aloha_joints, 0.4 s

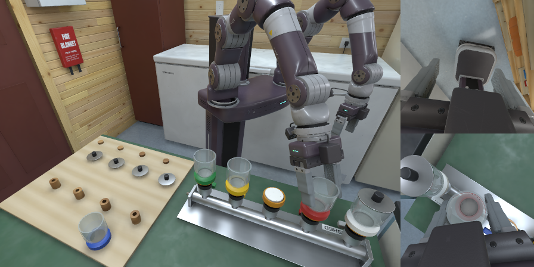R joints 12 16 29 88 0 17 0, 563 -296 176, 49 -11 -87, -21 -98 0, 60. L joints -9 15 26 109 0 29 10, 392 134 95, 0 0 -100, 0 -100 0, 94. Torso joints 665. Base. Camera 696 -672 537, -72 42 -54, 51 86 -2
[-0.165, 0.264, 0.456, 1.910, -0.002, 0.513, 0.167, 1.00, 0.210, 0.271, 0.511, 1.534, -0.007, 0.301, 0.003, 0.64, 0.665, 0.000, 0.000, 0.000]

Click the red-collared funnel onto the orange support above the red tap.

[-0.165, 0.264, 0.456, 1.910, -0.002, 0.513, 0.167, 1.00, 0.212, 0.271, 0.511, 1.534, -0.002, 0.303, -0.004, 0.75, 0.665, 0.000, 0.000, 0.000]
